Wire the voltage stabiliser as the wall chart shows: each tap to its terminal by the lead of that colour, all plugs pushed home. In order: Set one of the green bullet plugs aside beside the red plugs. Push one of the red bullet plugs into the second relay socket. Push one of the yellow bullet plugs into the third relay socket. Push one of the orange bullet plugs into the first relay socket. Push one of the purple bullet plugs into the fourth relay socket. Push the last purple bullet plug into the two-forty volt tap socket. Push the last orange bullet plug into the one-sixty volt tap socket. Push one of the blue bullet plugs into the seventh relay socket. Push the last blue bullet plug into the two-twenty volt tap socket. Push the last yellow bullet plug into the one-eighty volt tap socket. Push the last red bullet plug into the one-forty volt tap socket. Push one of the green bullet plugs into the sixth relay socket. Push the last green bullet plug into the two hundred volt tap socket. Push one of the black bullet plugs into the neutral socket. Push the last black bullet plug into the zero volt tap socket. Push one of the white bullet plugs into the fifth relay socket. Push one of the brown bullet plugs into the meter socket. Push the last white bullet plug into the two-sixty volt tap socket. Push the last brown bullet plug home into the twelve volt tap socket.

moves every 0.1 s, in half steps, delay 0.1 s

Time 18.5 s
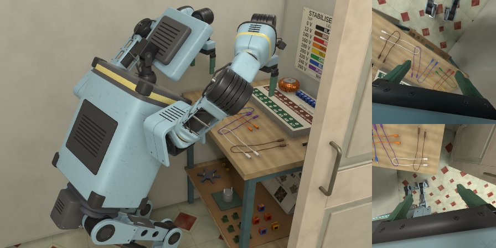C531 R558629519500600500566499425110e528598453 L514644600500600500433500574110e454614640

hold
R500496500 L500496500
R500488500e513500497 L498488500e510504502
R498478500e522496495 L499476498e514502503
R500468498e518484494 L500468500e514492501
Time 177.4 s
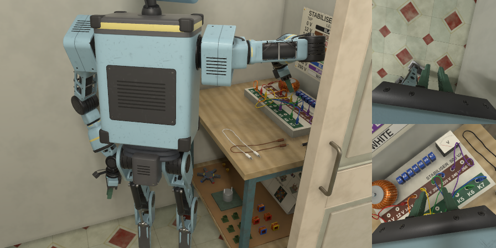C531 R621680626542591498494500400040e613607558 L397804576476596489470504595020e382681599

R496494499501494511500
hold
hold
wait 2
R500502498
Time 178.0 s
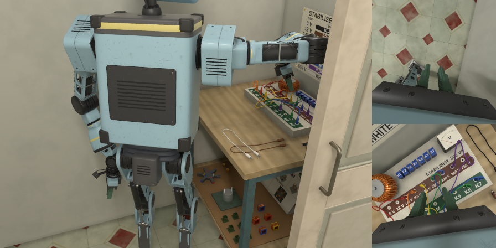C531 R620679626535594500498501400040e613607553 L397804576476596489470504595020e382681599

hold
R500502498
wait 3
B498499495
B495496482
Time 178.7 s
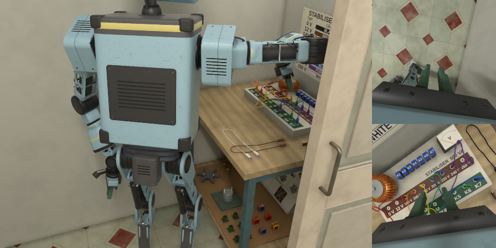C531 R620679625535594500498501400040e613607553 L397804576476596489470504595020e382681599

B490492464
B485488448
B483486440
R501500496500500500500 B483486441
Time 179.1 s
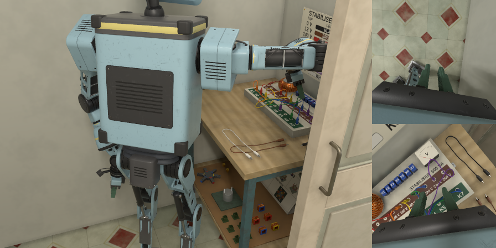C531 R630679601535594496486500401040e615607535 L403804579475596492482504598020e389681603

B486488449
B490492463
B495496482
hold
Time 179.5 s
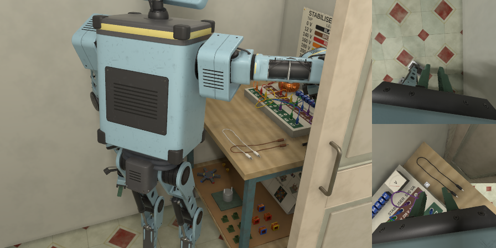C531 R638679572534594491473501404040e614607505 L410803581474596495495504600020e401681607

hold
hold
R500500500
hold
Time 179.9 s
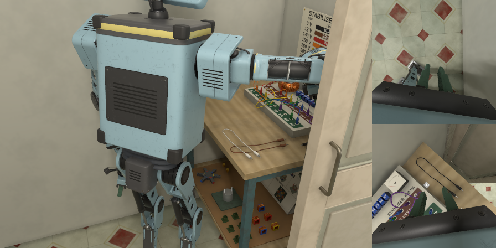C531 R638679573534594491473500404040e613607504 L410804581474596495495504600020e401681607

hold
hold
R495500497503494511500
R489502493504486524500
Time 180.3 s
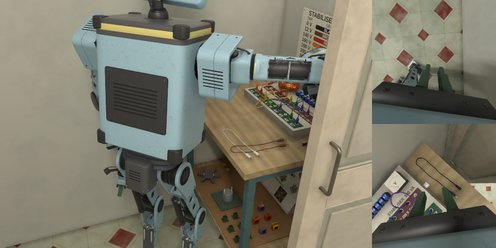C531 R638679573533594491474500403040e613607504 L410804581474596495495504600020e401681607

R481502485506476541500
R474504479508468558500
R469502474505462569500
R466500471502460575500
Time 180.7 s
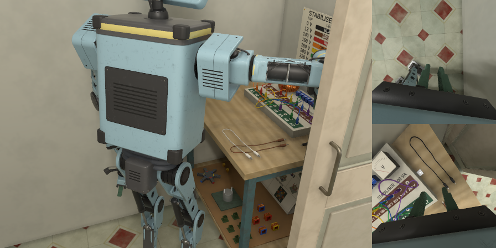C531 R634679569501600499493499400040e612607498 L410804581474596495495504600020e401681607

R464508470496460573500
R467524469491460570500
R470552472488464565500
R476576473486468556500e506542609
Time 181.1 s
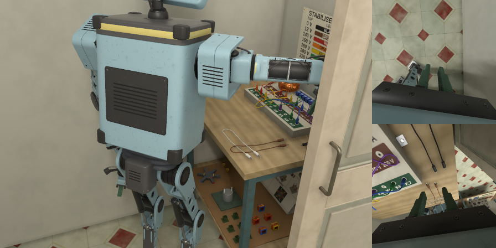C531 R627683562452587488523500403040e614608506 L410804581474596495495504600020e401681607

R483584479488476540500e499552603
R489576487492484523500e492554581
R494556492495492511500
R499532498
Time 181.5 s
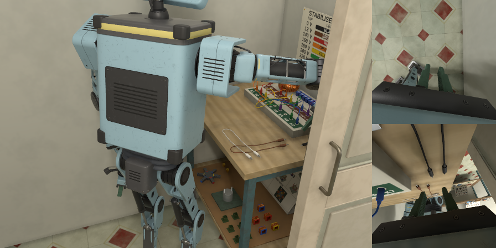C531 R623699558434570473538500408040e614619527 L410803581474596495495504600020e401681608

R500518498
hold
hold
hold
hold
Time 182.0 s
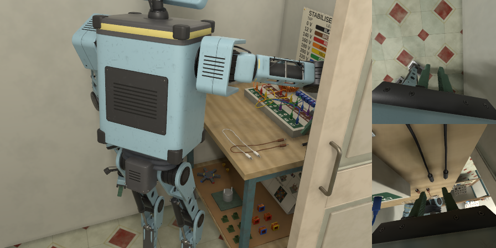C531 R623703558433569472539500408040e612623530 L410804581474596495495504600020e401681607

hold
R501498502
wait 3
R500508500500500500478
R502518500
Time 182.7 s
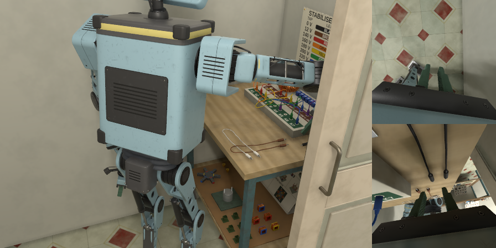C531 R624702559433569472539500408040e612623531 L410804581474596495495504600020e401681607

R504528501
R504534501
R502532500
R500526500
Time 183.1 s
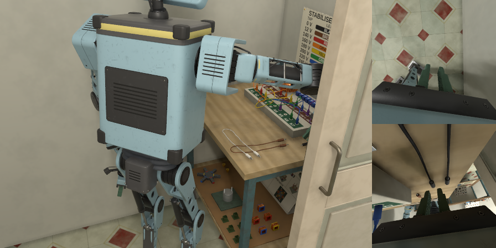C531 R624708559433569472539500408018e611627534 L410804581474596495495504600020e401681607

R500520500
R500512500
R500506502
hold
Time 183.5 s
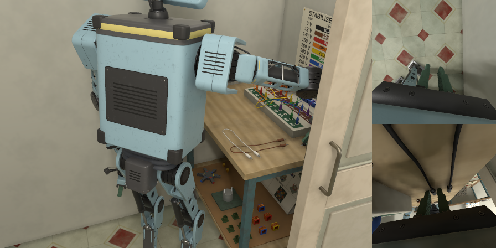C531 R624712559433569472539500408017e609631537 L410804581474596495495504600020e401681607

hold
R500502500500500500483
hold
hold
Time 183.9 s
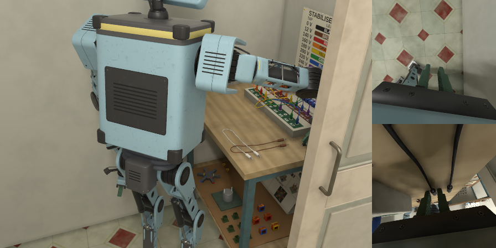C531 R624712559433569472539500408015e609631537 L410804581474596495495504600020e401681607

hold
hold
hold
R500492498
R500478498500500498500
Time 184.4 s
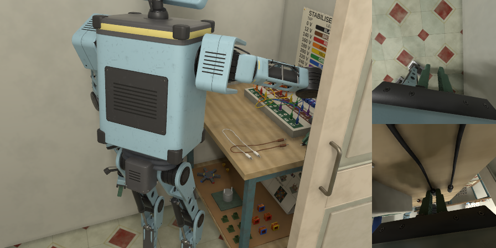C531 R624712559433569472539500408010e609631537 L410804581474596495495504600020e401681607

R501456504501500496500
R498438510501500494500
R493422527505502487500
R489412543509502480500
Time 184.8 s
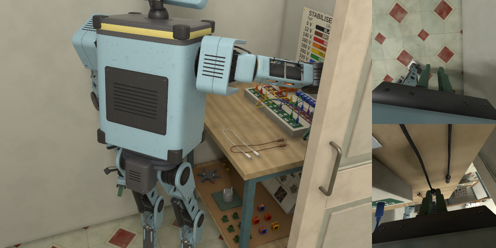C531 R624703560435571473539500408010e612623531 L410804581474596495495504600020e401681607

R485408560514500470500
R479412573516502463500e506440460
R476432589517502457500
R473458600520502452500
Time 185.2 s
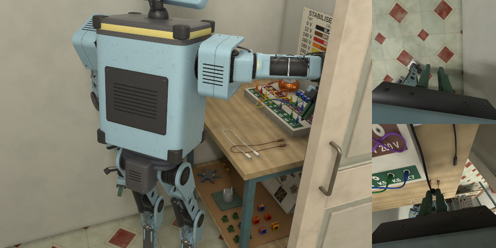C531 R621685572452586481538500407010e615609519 L410804581474596495495504600020e401681607

R471482614522502444500
R471494625524502438500
R468498628527502435500
R468498628527502435500
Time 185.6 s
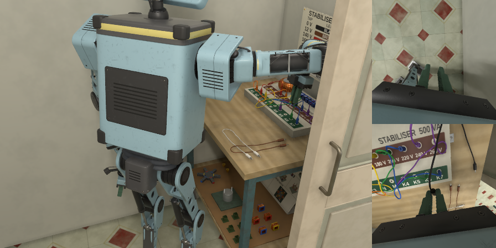C531 R614679595490599495536499407010e615603525 L410804581474596495495504600020e401681607

R468498628526502437500e477482614
R466498626524502436500
R468500620522502437500
R469506608521502441500
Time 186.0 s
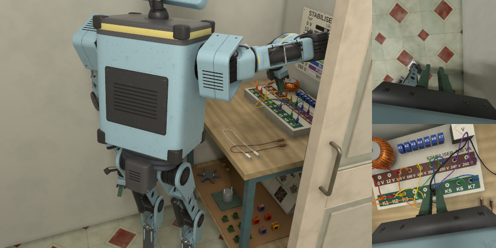C531 R607678622537592514534500406010e610600548 L410804581474596495495504600020e401681608

R476522580515502456500
R485542550511500472500
R497558522506500485500
R501564504
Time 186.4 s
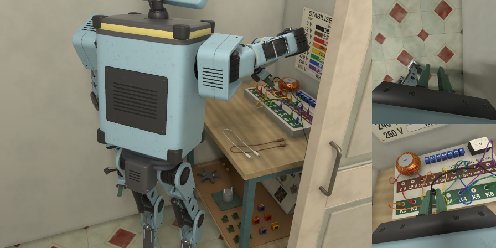C531 R602683640564573523533501406010e598605569 L410804581474596495495504600020e401681608

R502550499
R500534498
R500516498
hold
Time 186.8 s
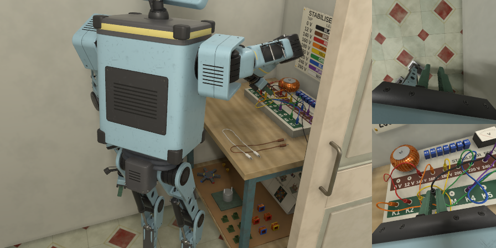C531 R602693641566571524533501406010e596612572 L410804581474596495495504600020e401681608

hold
R500506498498500501500
R503512497497500503500
R502514499
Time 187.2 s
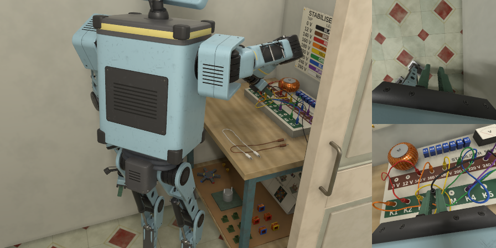C531 R602695641566572523533500406010e596612572 L410804581474596495495504600020e401681608

R502514499
R500514500
R498514500
R498512500
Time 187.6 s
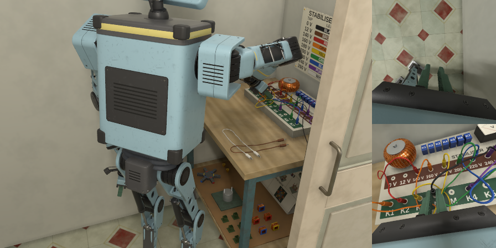C531 R602698641565573523533500406010e596614572 L410804581474596495495504600020e401681608

R500510500
hold
hold
hold
R500512500
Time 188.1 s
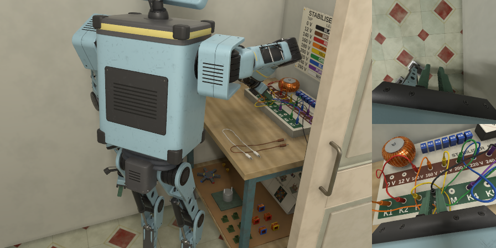C531 R602699641565572523533500406010e595615573 L410804581474596495495504600020e401681608

R500522500
R502526500
R502526500
R502524500
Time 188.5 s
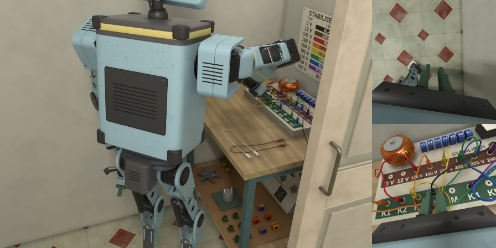C531 R602701640566572523533500406010e594617573 L409804581474596495495504600020e401681607

hold
R502510500
R502506500
R502504500
hold
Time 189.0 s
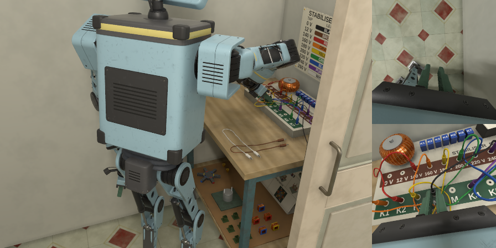C531 R602702641566572523533500406010e594617573 L410804581474596495495504600020e401681607

hold
R500504500500500502520
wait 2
R500504500500500500500
hold
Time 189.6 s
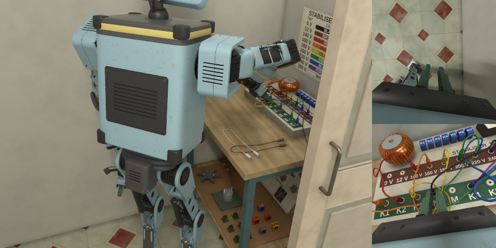C531 R602702641565572523533500406010e594617573 L410804581474596495495504600020e401681608

hold
hold
hold
R500500498
R499492498
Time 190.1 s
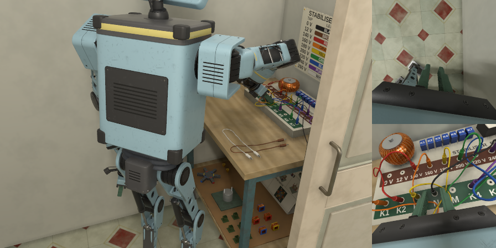C531 R602702641565572523533500406030e594617573 L410804581474596495495504600020e401681608

R492482498
R484464496
R479448493
R478440490500504502500
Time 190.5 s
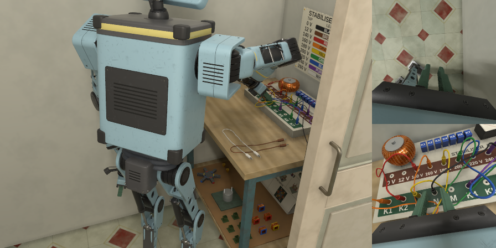C531 R600698640565572523533500406030e595615573 L410804581474596495495504600020e401681608

R482442483499512504503e503462497
R490452473498528508500
R500462461497546514500
R507476446499564520500
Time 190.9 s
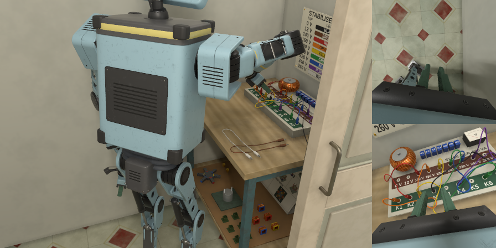C531 R597685636565574516524500403033e597607571 L410803581474597495495504600020e401681607

R513478439502578525505
R516482438504582526500
R513486441506582524500
R510490443511582523500
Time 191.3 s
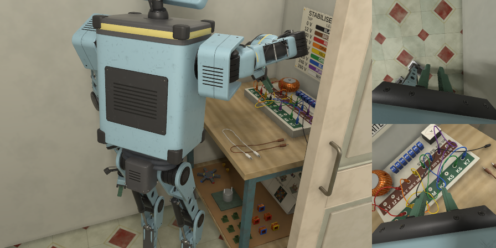C531 R599680624551585485471501404038e600607567 L410804581474596495495504600020e401681607

R512494445515582520500
R512498445518582517500e532502438
R511502449521580516500e532500430
R512502453524580512500
